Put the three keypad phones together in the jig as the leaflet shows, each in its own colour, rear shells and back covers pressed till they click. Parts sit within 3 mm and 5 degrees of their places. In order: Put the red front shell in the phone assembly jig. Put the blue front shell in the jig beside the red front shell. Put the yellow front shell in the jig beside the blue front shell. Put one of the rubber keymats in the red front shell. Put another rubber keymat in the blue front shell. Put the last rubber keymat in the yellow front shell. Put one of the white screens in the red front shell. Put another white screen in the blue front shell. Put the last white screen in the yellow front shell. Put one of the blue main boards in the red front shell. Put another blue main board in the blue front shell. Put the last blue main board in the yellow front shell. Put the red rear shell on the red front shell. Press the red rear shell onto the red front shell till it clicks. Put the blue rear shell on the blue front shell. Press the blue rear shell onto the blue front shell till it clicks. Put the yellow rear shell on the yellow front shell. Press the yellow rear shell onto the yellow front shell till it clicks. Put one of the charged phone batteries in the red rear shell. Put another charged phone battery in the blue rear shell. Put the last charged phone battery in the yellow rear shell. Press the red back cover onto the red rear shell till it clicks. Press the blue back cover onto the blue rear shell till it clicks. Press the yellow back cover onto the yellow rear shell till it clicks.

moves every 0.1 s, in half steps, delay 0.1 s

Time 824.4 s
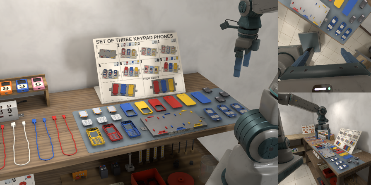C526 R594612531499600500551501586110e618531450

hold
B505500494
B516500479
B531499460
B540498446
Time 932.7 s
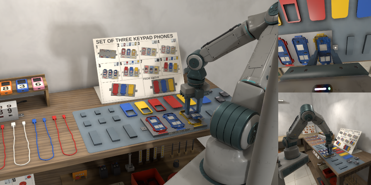C526 R556667549500600500593500537043e613556507

hold
hold
hold
R500500500
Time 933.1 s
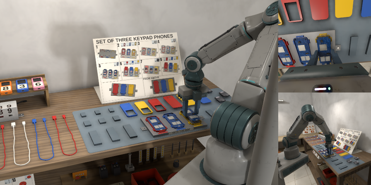C526 R555669549500600500593500537043e612556508

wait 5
R500506500
R500510500
R500512500
R500508500
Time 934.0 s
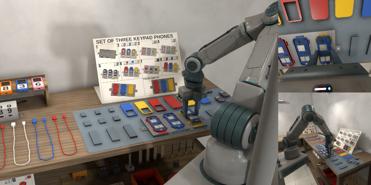C526 R555670549500600500593500537043e612557508

hold
R500502500500498500506
hold
R500500500500500500500
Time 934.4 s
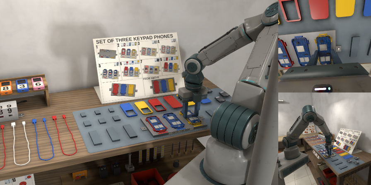C526 R555671549500600500593500537045e612558509

hold
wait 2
R500484500
R495470503
R478464520
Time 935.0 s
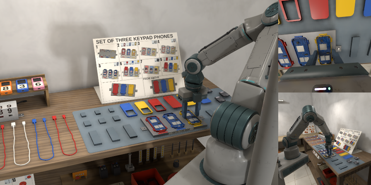C526 R555671549500600500593500537049e612557509

R456470539500500500508
R434480559
R422490571
R415498575
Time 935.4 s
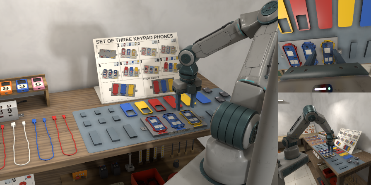C526 R549664554500600500593500537057e608558512

R412502577
R419508572
R427512566
R441514552
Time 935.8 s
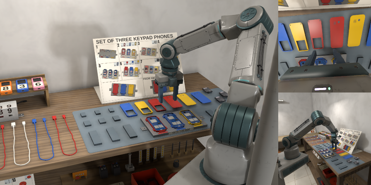C526 R530664570500600500593500537057e595567525

R458514537
R478512520
R493510507
R500506500
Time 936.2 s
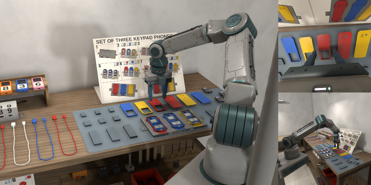C526 R521667578500600500593500537057e587573532

hold
hold
hold
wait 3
R500520500
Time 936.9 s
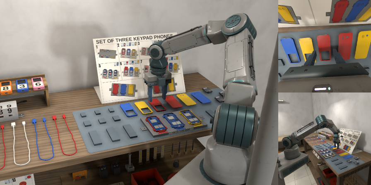C526 R521668579500600500593500537057e587574532

R500538500
R500542500
R500526500
R500512498
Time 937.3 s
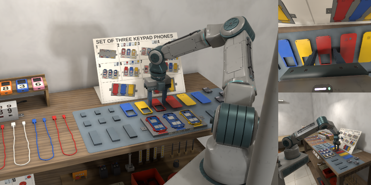C526 R521674579500600500593500537057e587576533

hold
hold
R500500500500500500489
hold
